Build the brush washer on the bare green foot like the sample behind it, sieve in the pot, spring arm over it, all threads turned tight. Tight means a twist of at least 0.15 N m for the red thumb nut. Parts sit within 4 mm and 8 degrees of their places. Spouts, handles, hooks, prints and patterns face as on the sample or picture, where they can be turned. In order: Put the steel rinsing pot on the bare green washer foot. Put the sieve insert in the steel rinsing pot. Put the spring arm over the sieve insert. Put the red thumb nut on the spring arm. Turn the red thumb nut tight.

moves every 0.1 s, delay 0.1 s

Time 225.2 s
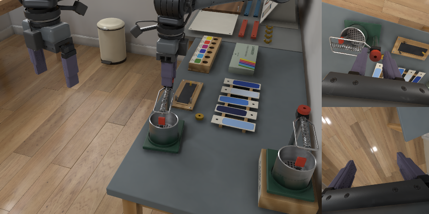C536 R437596404500600500584500445094e442552494 L503615433500600500516500599036e578559473

L500500500501449500464
L500500500500459500500
L500500500500471499500
L500500500500485499500
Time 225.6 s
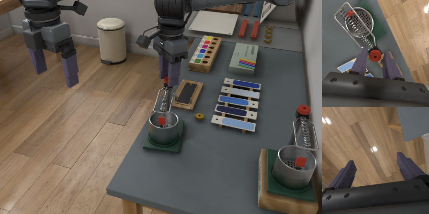C536 R437596404500600500584500445094e442552494 L503615433499600500445500583036e577559466

L500500500500495500500
hold
hold
hold
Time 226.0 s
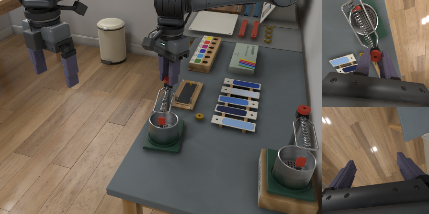C536 R437596404500600500584500445094e442552494 L503615433500600500433500575026e577559464

hold
L500500500500516500500
L500500500500533500500
L500500500500544500500
L500500500500550500500
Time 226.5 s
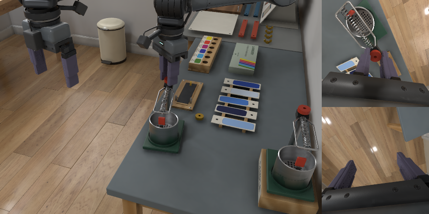C536 R437596404500600500584500445094e442551494 L503615433500600500454500589026e577559467

L500500500500553500500
L500500500500554500500
L500500500500554500500
L500500499500553500500
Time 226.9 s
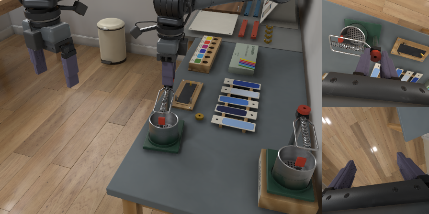C536 R437596404500600500584500445094e442551494 L503615434500600500532500595026e578558474

L500500499500554500500
L500500499500554500500
L500500499500554500500
L500500499500554500500
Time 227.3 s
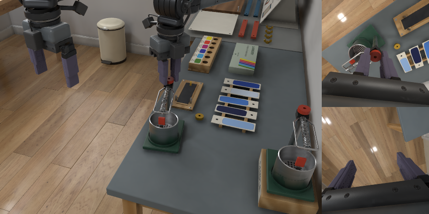C536 R437596404500600500584500445094e442551494 L503615434500600500592500540026e577558481

L499500499500553500500
L499500499500553500500
L499500499500554500500
L499500499500554500500
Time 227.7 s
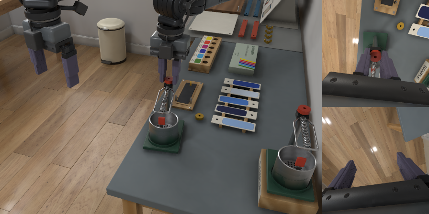C536 R437596404500600500584500445094e442551494 L503615434500600500591500459026e575558487

L499500499500554500500
L499500499500554500500
L498500499500553501500
L498500499500553501500
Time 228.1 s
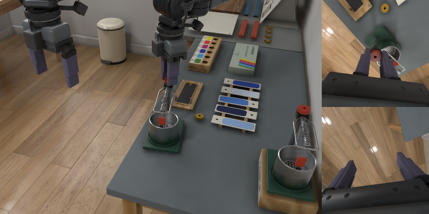C536 R437596404500600500584500445094e442552494 L503615434500600500531500405026e572558492

L498500499500554500500
L498500500500554500500
L498500500500554501500
L498500500500554501500
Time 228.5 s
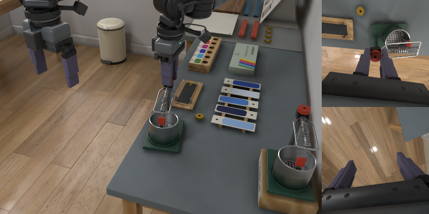C536 R437596404500600500584500445094e442552494 L503615433500600500451500413026e567558495

L499500500500554501500
L499500500500554500500
L499500500500553500500
L499500500500553501500
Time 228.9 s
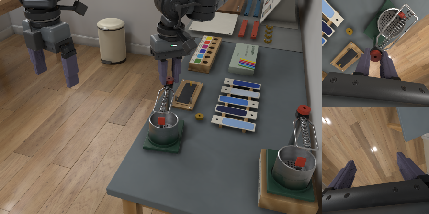C536 R437596404500600500584500445094e442551494 L503615433500600500402500479026e561558498

L499500500500554500500
L499500501500554500500
L500500500500550500500
L500500500500545500510
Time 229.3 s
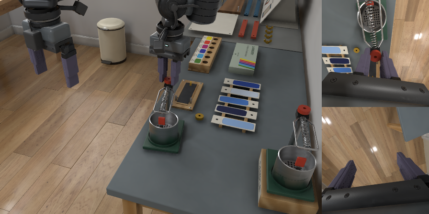C536 R437596404500600500584500445094e442552494 L503615433500600500418500558026e554559499

L500500500500532500500
L500500500500518500500e496500501
L500500500500508500500
hold
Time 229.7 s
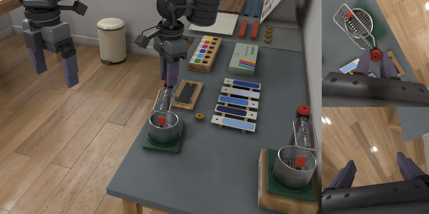C536 R437596404500600500584500445094e442552494 L503615433500600500454500589026e550559499

hold
hold
hold
hold
L500500500501487500500
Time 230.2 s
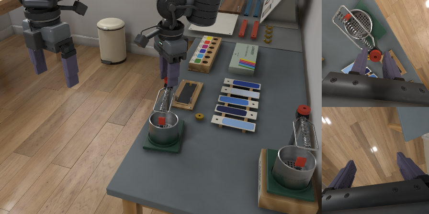C536 R437596404500600500584500445094e442552494 L503615433500600500458500591036e550559499

L500500500501471500500
L500500500500459500500
L501500500499452500500
L500500500500449500500
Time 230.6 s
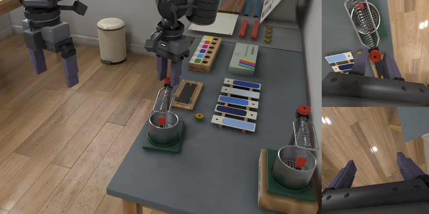C536 R437596404500600500584500445094e442552494 L503615433500600500420500560036e552559499

L500500500500447500500
L500500500500447500500
L501500500500448500500
L500500500500448500500
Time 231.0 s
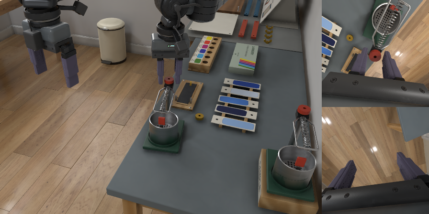C536 R437596404500600500584500445094e442552494 L503615433500600500401500484036e560558498

L500500500500447500500
L500500500500447500500
L500500500500447500500
L500500500500447500500
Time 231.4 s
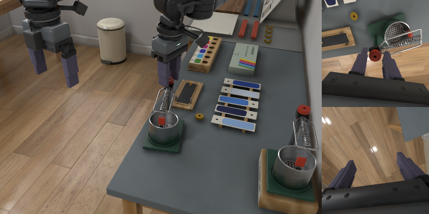C536 R437596404500600500584500445094e442552494 L503615433500600500445500417036e566558496

L500500500500448500500
L500500500500448500500
L499500500500448500500
L499500500500447500500
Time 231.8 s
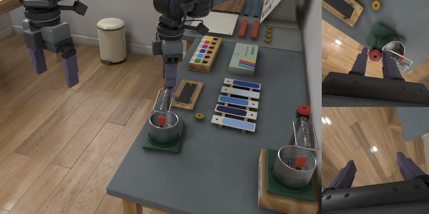C536 R437596404500600500584500445094e442552494 L503615433500600500523500403036e571558493

L500500500501447500500
L501500500501448500500
L500500500500448500500
L500500500500447499500
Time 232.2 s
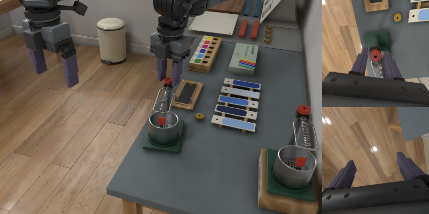C536 R437596404500600500584500445094e442552494 L503615434500600500586501450036e574558489

L500500500500447500500
L500500500500448500500
L500500500500448500500
L500500499500447500500
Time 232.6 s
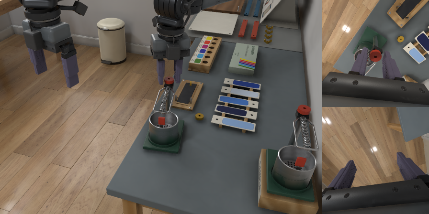C536 R437596404500600500584500445094e442552494 L503615433500600500596500529036e577558483

L500500500500447500500
L500500500500448500500
L500500500500448500500
L499500500501447500500
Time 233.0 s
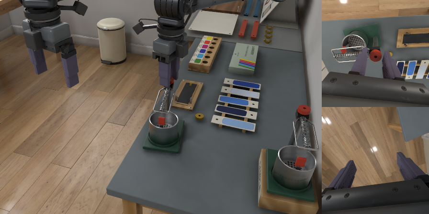C536 R437596404500600500584500445094e442552494 L503615433500600500553500584036e577558477

L500500500501447500500
L500500500500448499500
L500500500500450499464
L500500500500459500500
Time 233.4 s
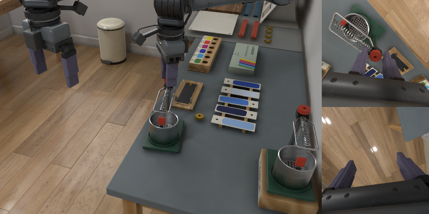C536 R437596404500600500584500445094e442552494 L503615433500600500475500597036e577559469

L500500500500470500500
L500500500500484500500
hold
hold
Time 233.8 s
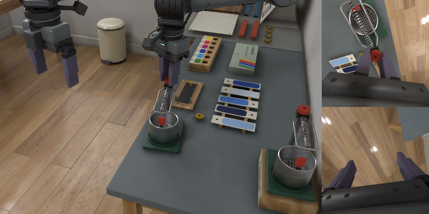C536 R437596404500600500584500445094e442552494 L503615433500600500433500575025e577559465

hold
hold
L500500500500516500500
L500500500500533500500
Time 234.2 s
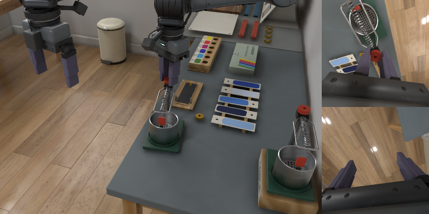C536 R437596404500600500584500445094e442552494 L503615433500600500436500577025e577559465

L500500500500543500500
L500500500500550500500
L500500500500553500500
L500500500500554500500
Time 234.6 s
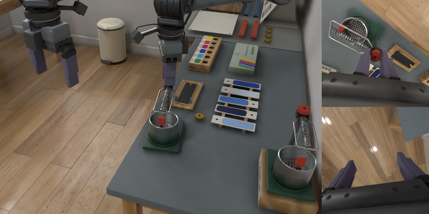C536 R437596404500600500584500445094e442552494 L503615433500600500491500600025e577559470

L500500500500554500500
L500500500500554500500
L500500499500554500500
L500500499500554500500
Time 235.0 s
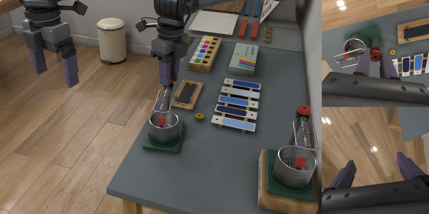C536 R437596404500600500584500445094e442552494 L503615434500600500575500566025e577558478

L500500499500554500500
L500500499500553500500
L499500499500553500500
L499500499500554500500
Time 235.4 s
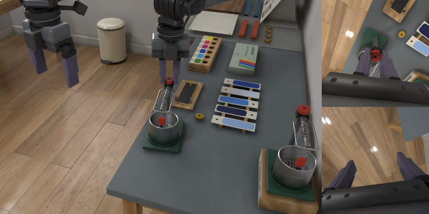C536 R437596404500600500584500445094e442552494 L503615434500600500599500490025e576558485

L499500499500554500500
L499500499500554500500
L499500499500554500500
L499500499500553501500
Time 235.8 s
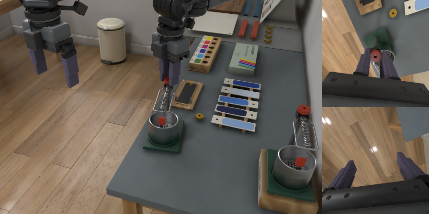C536 R437596404500600500584500445094e442552494 L503615434500600500559500419025e574558490

L499500499500553501500
L499500499500554500500
L499500500500554500500
L499500500500554501500
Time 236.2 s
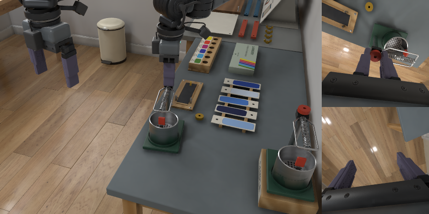C536 R437596404500600500584500445094e442552494 L503615433500600500480500402025e570558494

L499500500500554501500
L499500500500554500500
L499500500500554500500
L499500500500553500500
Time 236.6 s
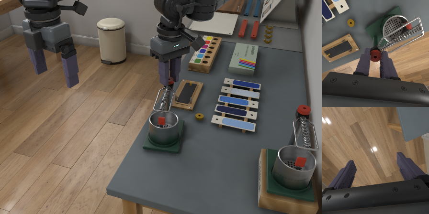C536 R437596404500600500584500445094e442552494 L503615433500600500414500450025e564558497

L499500500500553501500
L499500500500554501500
L499500500500554500500
L499500500500553500500
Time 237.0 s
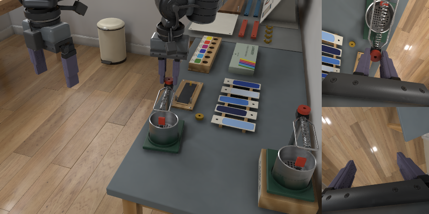C536 R437596404500600500584500445094e442552494 L503615433500600500405500530025e557559498

L499500500500550500500
L500500500500545500511
L500500500500532500500
L500500500500518500500
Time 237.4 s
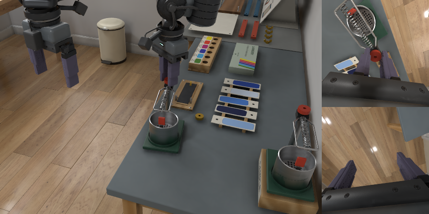C536 R437596404500600500584500445094e442552494 L503615433500600500448500585025e551559499

L500500500500508500500
hold
hold
hold
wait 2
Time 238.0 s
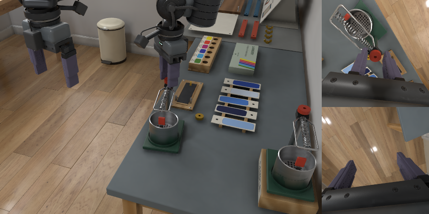C536 R437596404500600500584500445094e442552494 L503615433500600500458500591036e549559499

L500500500500487500500
L500500500500471500500
L500500500500459500500
L500500500500452500500
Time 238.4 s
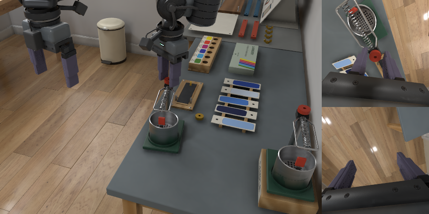C536 R437596404500600500584500445094e442552494 L503615433500600500433500574036e551559499

L500500500500449500500
L500500500500447500500
L500500500500447500500
L500500500500447500500
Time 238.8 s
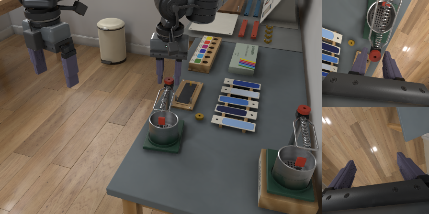C536 R437596404500600500584500445094e442552494 L503615433500600501400500504036e558559498

L500500500500447500500
L500500500499448500500
L500500500499448500500
L501500500500448500500
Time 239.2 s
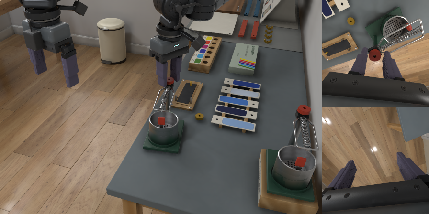C536 R437596404500600500584500445094e442552494 L503616433500600500429500430036e564558496

L500500500500447500500
L499500500500447500500
L500500500500448500500
L500500500500448500500
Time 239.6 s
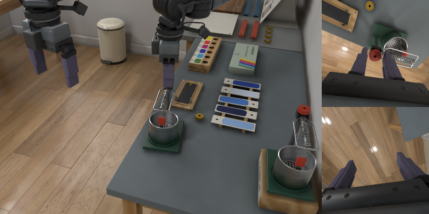C536 R437596404500600500584500445094e442552494 L503615433500600500503500400036e570558493

L500500500500447500500
L500500500500447500500
L500499500500448500500
L500500500500448500500
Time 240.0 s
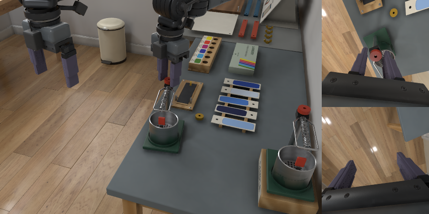C536 R437596404500600500584500445094e442552494 L503615433500600500575500434036e574558489

L500500500500447500500
L500500500500447500500
L500500500500448500500
L500500500500448500500
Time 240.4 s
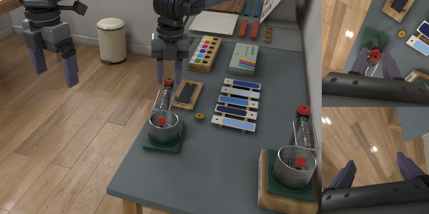C536 R437596404500600500584500445094e442552494 L503615433500600500600500509036e576558484

L500500500500448500500
L500500500500447500500
L500500500500447500500
L500500500500448500500
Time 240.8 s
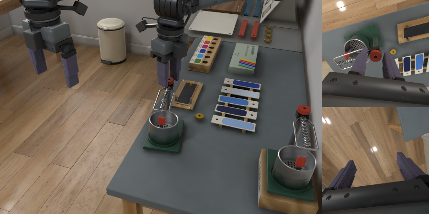C536 R437596404500600500584500445094e442552494 L503615433500600500561500579036e577558478

L500500500500448500500
L500500500500447500500
L499500500500447500500
L500500499500449500464
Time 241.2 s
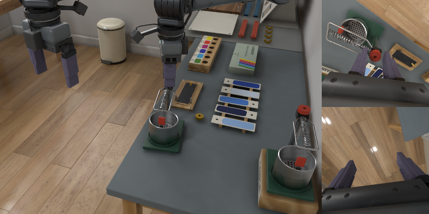C536 R437596404500600500584500445094e442552494 L503615434500600500485500599036e577559472

L500500500501459500500
L500500500501471500500
L500500500500485500500
hold
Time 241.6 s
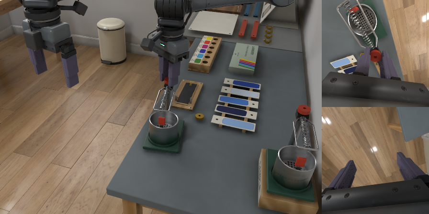C536 R437596404500600500584500445094e442552494 L503615433500600500435499576026e576559466

hold
hold
hold
L500500500500513500500
L500500500500528500500
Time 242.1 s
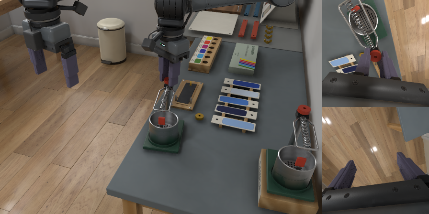C536 R437596404500600500584500445094e442552494 L503615433500600500436499577025e576559466

L500500500500540500500
L500500500500548500500
L500500500500551500500
L500500500500552500500
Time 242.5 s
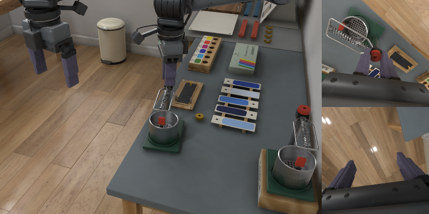C536 R437596404500600500584500445094e442552494 L503615433500600501485499599025e577559471

L500500500500552500500
L500500499500552501500
L500500499500552501500
L500500499499552500500
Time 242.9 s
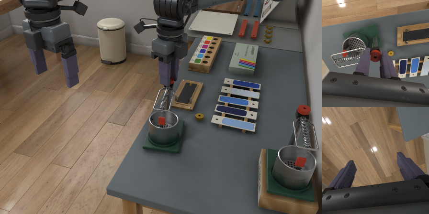C536 R437596404500600500584500445094e442552494 L503615434500600501561500579025e577559478

L500500499499551500500
L500500499500551501500
L499500499500552501500
L499500499500552500500
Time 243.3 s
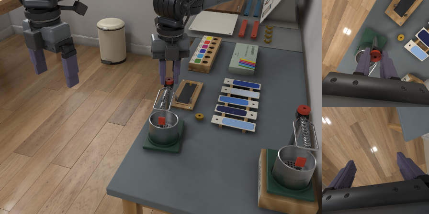C536 R437596404500600500584500445094e442552494 L503616434500600501599500511025e576558484

L499500499499552501500
L499500499500552501500
L499500499500552500500
L499500499500552501500
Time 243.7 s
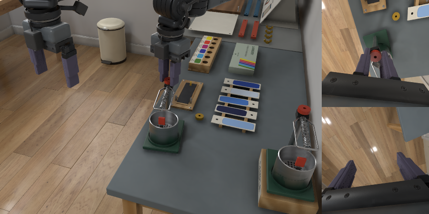C536 R437596404500600500584500445094e442552494 L503616434500600500570500428025e574558489

L499500499500551501500
L498500499500551501500
L498500499500552500500
L498500500500552501500
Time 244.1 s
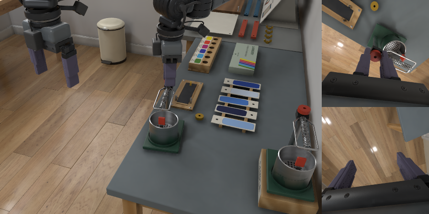C536 R437596404500600500584500445094e442552494 L503616433500600500497500400025e570558493

L498500500500552501500
L499500500500552501500
L499500500500551500500
L499500500500552500500
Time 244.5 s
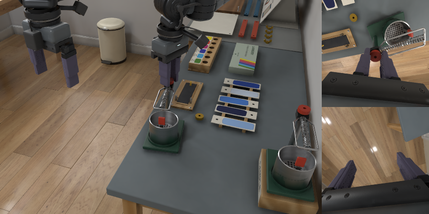C536 R437596404500600500584500445094e442552494 L503616433500600500426500433025e565558496

L499500500500552501500
L499500500500551500500
L499500500500552500500
L499500500500551500500
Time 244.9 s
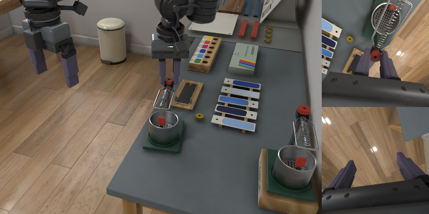C536 R437596404500600500584500445094e442552494 L503616433500600500400500507025e559559498

L499500500500547500500
L500500500500543500500
L500500500500538500500
L500500500501533500500
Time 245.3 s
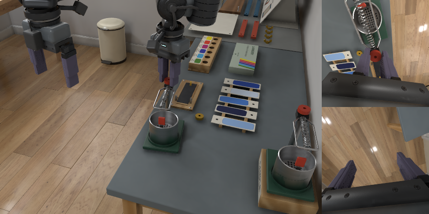C536 R437596404500600500584500445094e442552494 L503616433500600500428500569026e553559499

L500500500501527500500
L500500500500520500500
L500500500500511500500
hold
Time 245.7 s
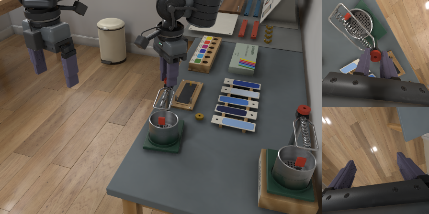C536 R437596404500600500584500445094e442552494 L503616433500600500457500590025e548559499

L500500500
hold
L500500500500501500525
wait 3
L500500500500500500500
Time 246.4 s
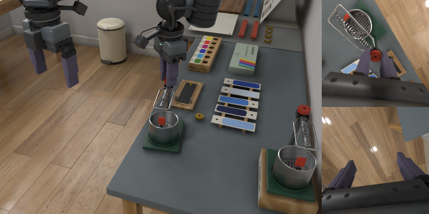C536 R437596404500600500584500445094e442552494 L503616433500600500458500591025e548559499

hold
hold
hold
R500498500 L500498500e503498500
R500492500e500492500 L500492500e503492500
